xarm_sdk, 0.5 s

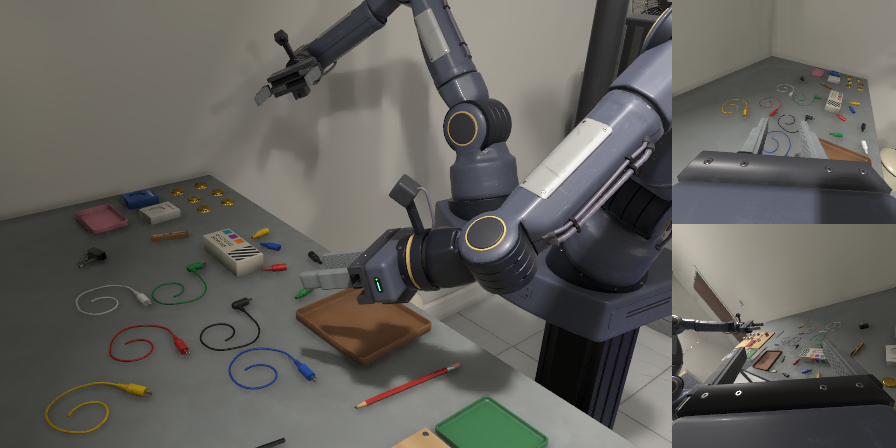R 399 -427 259, 62 78 -7, 70 -59 -41, 110. L 606 163 177, 53 -77 -35, -83 -56 0, 44. Camera 907 757 553, -43 -80 -42, -88 47 2
right.set_servo_cartesian([399.0, -426.7, 259.2, -99.8, -65.5, -29.6])
right.set_gripper_position(850)
left.set_servo_cartesian([605.8, 163.1, 177.1, 179.6, -69.5, -55.4])
left.set_gripper_position(341)

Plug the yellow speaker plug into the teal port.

right.set_servo_cartesian([399.1, -426.5, 259.2, -99.8, -65.6, -29.6])
left.set_servo_cartesian([713.8, 134.0, 133.5, 179.8, -61.7, -49.8])
left.set_gripper_position(279)
